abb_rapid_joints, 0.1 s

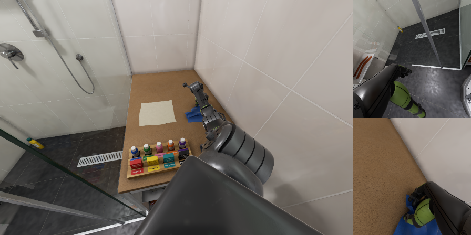R joints 22 47 25 52 -3 -74 56, 344 -773 836, 0 0 -100, -12 -99 0, 30, tips 15 16 125, 21 64 126, 4 59 126, -13 53 122, -28 56 109. L joints -30 42 -3 120 22 -58 26, 280 320 724, -17 1 -99, -99 0 17, 96, tips 15 12 123, 21 -106 124, 4 -106 125, -13 -107 122, -28 -104 102. Torso joints 445. Base. Head -55 45. Camera 66 -67 1416, 41 -58 -71, -82 -57 0
T_ROB_R: MoveAbsJ [22.1,47.5,25.0,51.8,-2.9,-74.4,56.2], vmax, fine, tool0;
T_ROB_R: g_MoveTo 29.6;
T_ROB_R: Set_thumb [14.9,16.5,124.7];
T_ROB_R: Set_index [21.1,63.5,126.2];
T_ROB_R: Set_middle [4.1,58.6,125.7];
T_ROB_R: Set_ring [-12.6,53.3,122.0];
T_ROB_R: Set_little [-28.1,56.2,109.3];
T_ROB_L: MoveAbsJ [-30.0,42.1,-2.6,120.4,22.4,-57.8,25.8], vmax, fine, tool0;
T_ROB_L: g_MoveTo 96.0;
T_ROB_L: Set_thumb [15.0,12.0,123.1];
T_ROB_L: Set_index [21.1,-105.7,124.2];
T_ROB_L: Set_middle [4.0,-106.2,125.3];
T_ROB_L: Set_ring [-12.6,-106.9,121.5];
T_ROB_L: Set_little [-28.2,-104.4,102.2];
Set_torso [444.6];
Set_base [0.0,0.0,0.0];
Set_head [-54.9,45.0];

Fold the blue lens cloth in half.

T_ROB_R: MoveAbsJ [22.6,47.6,24.7,50.7,-2.9,-73.9,56.0], vmax, fine, tool0;
T_ROB_R: g_MoveTo 24.2;
T_ROB_R: Set_thumb [14.8,17.2,124.6];
T_ROB_R: Set_index [21.1,60.5,125.2];
T_ROB_R: Set_middle [4.1,52.6,125.7];
T_ROB_R: Set_ring [-12.6,47.3,122.0];
T_ROB_R: Set_little [-27.1,50.2,109.3];
Set_base [0.0,0.1,0.0];
